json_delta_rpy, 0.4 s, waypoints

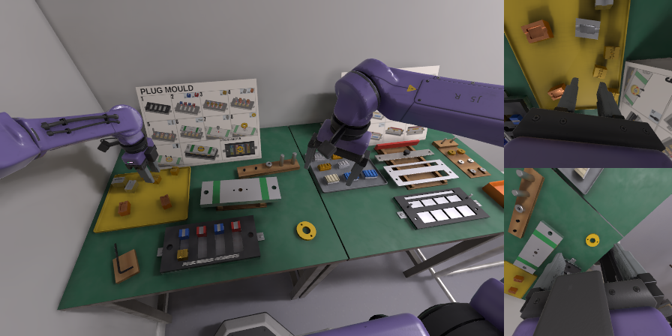R 420 -254 221, 1 0 -100, -65 -76 0, 94. L 617 246 75, -1 0 -100, 96 -27 -1, 36. Base. Camera 128 -13 596, 66 -11 -74, -17 -99 0

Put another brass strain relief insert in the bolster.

{"right": {"position": {"x": 0.0, "y": -0.5, "z": -0.2}, "rotation": {"roll": 0.0, "pitch": 0.1, "yaw": 0.0}}, "left": {"position": {"x": 27.0, "y": 9.3, "z": -22.0}, "rotation": {"roll": -0.1, "pitch": -0.5, "yaw": -1.5}}}
